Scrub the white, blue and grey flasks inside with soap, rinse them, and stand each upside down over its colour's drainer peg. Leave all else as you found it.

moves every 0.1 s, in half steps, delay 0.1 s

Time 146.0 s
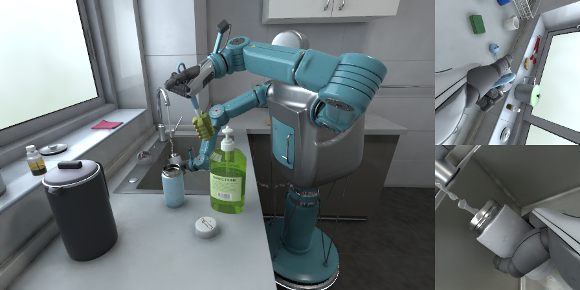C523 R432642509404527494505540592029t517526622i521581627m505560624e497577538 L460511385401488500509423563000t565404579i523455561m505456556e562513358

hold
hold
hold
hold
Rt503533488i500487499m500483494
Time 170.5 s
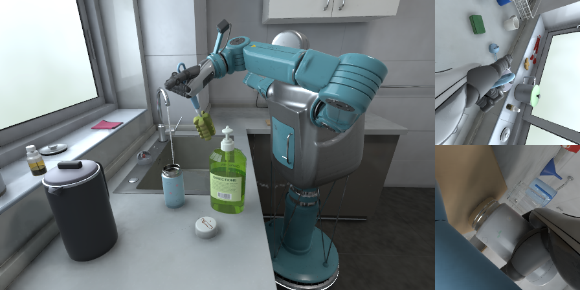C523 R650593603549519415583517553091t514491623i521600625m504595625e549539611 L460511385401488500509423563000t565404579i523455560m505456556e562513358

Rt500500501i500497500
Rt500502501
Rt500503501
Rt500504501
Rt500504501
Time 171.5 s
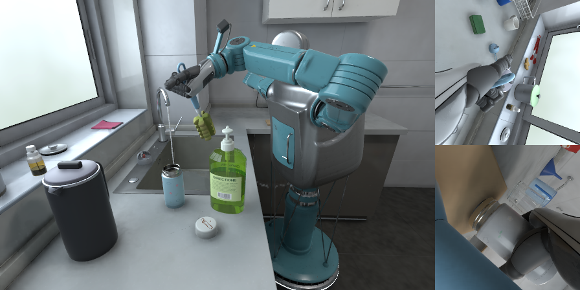C523 R650593603550519415583517553085t515495625i521595625m504596625e549539611 L460511385401488500509423563000t565404579i523455560m505456556e562513358

hold
hold
R491496507
R478486518
R467474532t500499500e479480493
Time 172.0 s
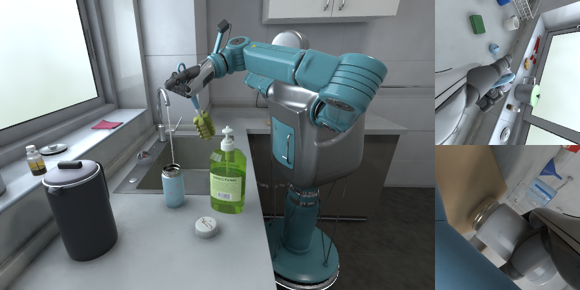C523 R650593603549519415584516552085t515496624i521595625m504596625e549539610 L461511385401488500509423563000t565404579i523455560m505456556e562513358

R466464543t499500500
R469460546t500501500
R472462543t500503500
R481472530
R492486515
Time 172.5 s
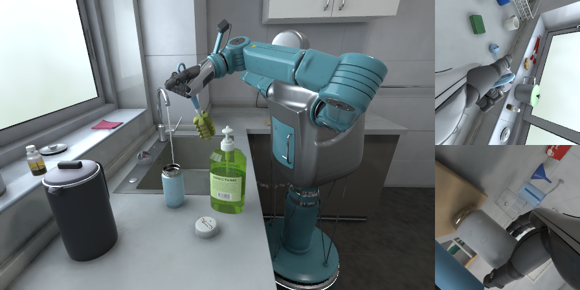C523 R642584614549519415583516553084t515497624i521595625m504596625e544533609 L460511385401488500509423563000t565404579i523455560m505456556e562513358

hold
hold
R500500500
hold
hold
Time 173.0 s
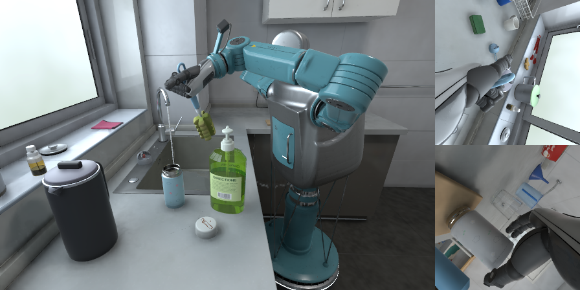C523 R641582616549519415584517552082t515498624i521595625m504596625e544532608 L460511385401488500509423563000t565404579i523455560m505456556e562513358

R499476504500496500500t500495500i500506500m500505500
R496448507500494500500t500490499i500510499m500511500
R492426508500490500500
R491416507498490499500
R492408488490494494500i500501500
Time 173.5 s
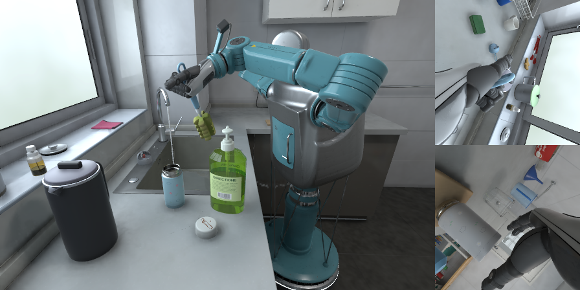C523 R640573617553519418581517556096t515490624i521605624m504605625e541527606 L460511385401488500509423563000t565404579i523455560m505456556e562513358

R494406462483500490500
R496406439476510490500
R496406424474520488500
R496408416475530490500
R495410412475534492500
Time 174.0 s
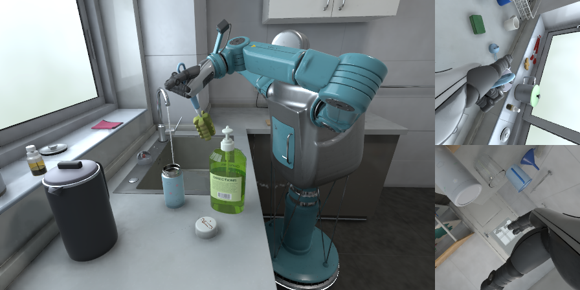C523 R638547605550502414584519550096t515488623i521606624m504606625e535518600 L460511385401488500509423563000t565404579i523455560m505456556e562513358

R492412411478538496500
R486414411482540497500
R479416410487542497500e509494502
R471418408491544498500e509498504
R461422409496544499500
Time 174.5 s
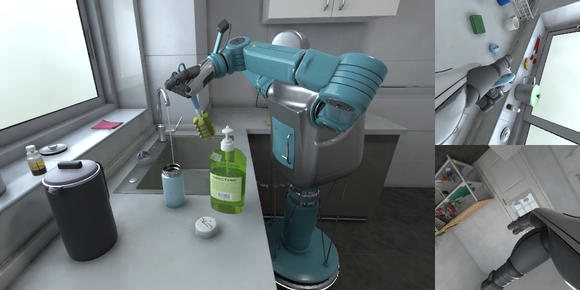C523 R634523581518485403596522515096t515488623i521606624m504606625e536515599 L460511385401488500509423563000t565404579i523455560m505456556e562513358

R450426410498546501500
R441434413501546504500
R431440415505544505500
R418448419509544504500
R408456424514544505500
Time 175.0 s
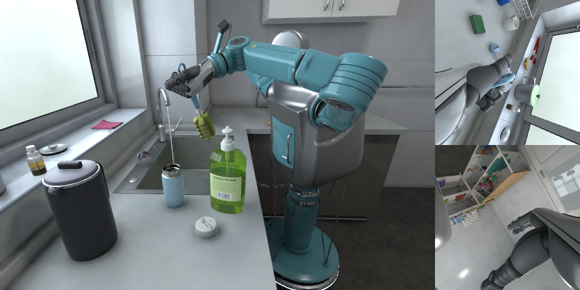C523 R618504557478485404594524475096t515488623i521606624m504606625e537510598 L461511385401488500509423563000t565404579i523455560m505456556e562513358

R402464430516542506500
R397472435516538506500
R390480441519534507500e464496475
R386488446521532507500
R382494449521528509500
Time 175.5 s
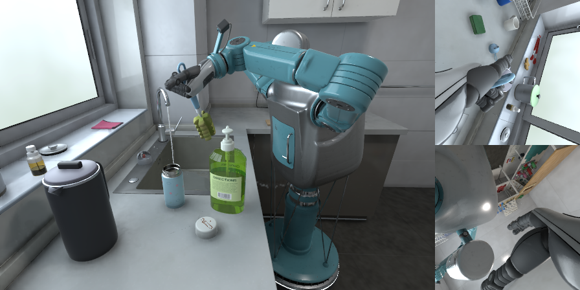C523 R590496539446496416578536448096t515488623i521606624m504606625e531506591 L461511385401488500509423563000t565404579i523455560m505456556e562513358

R380500450521524509500
R380506450523518508500
R382510449524516510500
R385514444524512510500
R389516437522508511500e453542473
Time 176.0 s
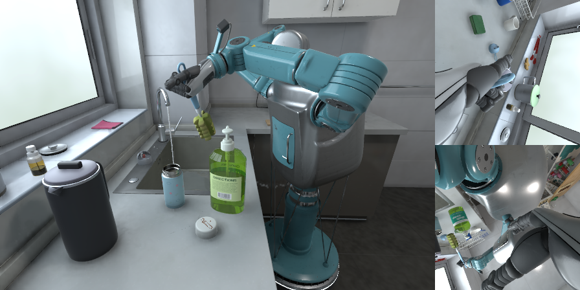C523 R558497526430507429563553443096t515488623i521606624m504606625e515509581 L460511385401489500509423563000t565404579i523455560m505456556e562513358

R395520427520506511500e465546487
R404524421520502513500e471538485
R409526411519498516500e463530463
R414528405517494518500e463528454
R418532404518492520500e470524460
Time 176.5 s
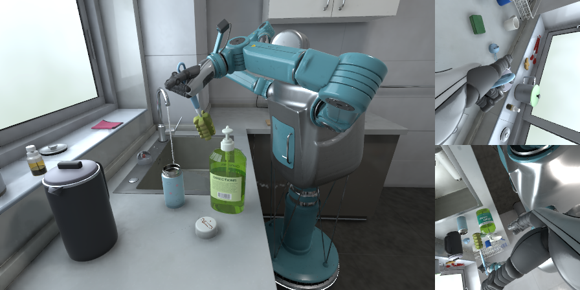C523 R530503506426512434554571454096t515488623i521606624m504606625e505519573 L460511385401488500509423563000t565404579i523455560m505456556e562513358

R418536404519492524500e473522462
R421542408520490528500e472526450
R419548410521490532500
R418554415520490536500
R419562418521488540500
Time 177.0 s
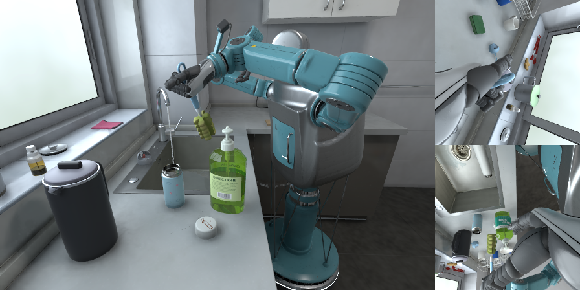C523 R511512484429510430541587471096t515488623i521606624m504606625e496526560 L461511385401488500509423563000t565404579i523455560m505456556e562513358

R421570422523488546500
R424576426524488549500
R425582431523486552500
R428588435521484554500
R429594439520484557500
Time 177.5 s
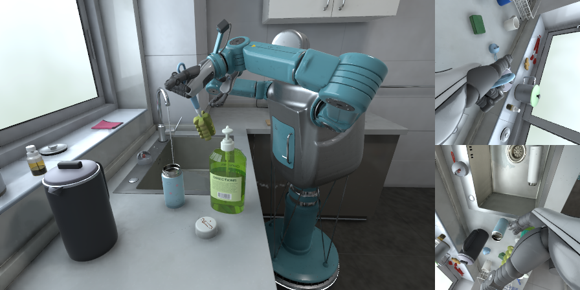C523 R488532461436498423500600497096t515488623i521606624m504606625e492539551 L461511385401489500509423563000t565404579i523455560m505456556e562513358

R430596441520482559500
R433598444521480561500
R438598447519478561500
R442598447518476559500
R447598444520476559500
